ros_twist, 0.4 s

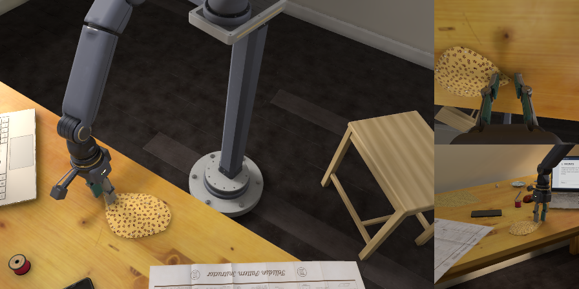R 640 78 21, -2 10 -99, 21 -97 -10, 31. Camera 855 572 827, -50 -38 -77, -66 75 6

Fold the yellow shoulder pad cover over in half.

twist: {linear: {x: 0.000, y: -0.001, z: -0.016}, angular: {x: 0.00, y: 0.00, z: 0.00}}
gripper: {position: 0.031}
